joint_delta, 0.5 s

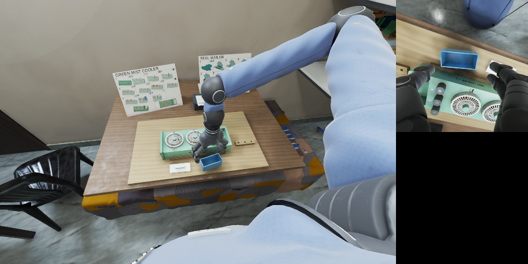R joints 99 45 -116 137 -72 -10 85, 502 -208 932, 0 0 -100, -8 100 0, 122, tips 0 -73 176, 15 71 178, -15 71 178. Torso joints 771. Base. Head -18 50. Camera 130 -30 1582, 61 -19 -77, -30 -95 0

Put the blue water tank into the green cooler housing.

R493506488502508484510501t500500500i500500500m500500500 B500500500 E499500
